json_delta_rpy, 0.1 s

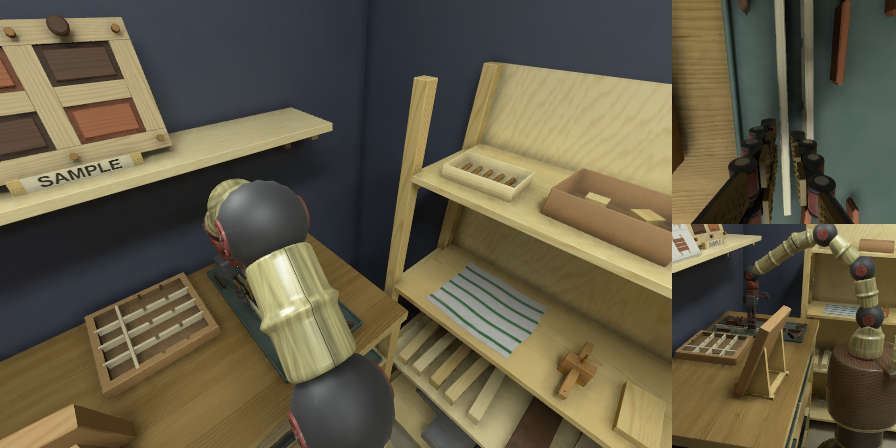R 546 -310 55, -3 -7 -100, -34 -94 7, 13. Base. Camera 18 111 771, 39 -71 -59, -88 -48 0

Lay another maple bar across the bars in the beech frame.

{"arm": {"position": {"x": 0.0, "y": 0.4, "z": -1.9}}}
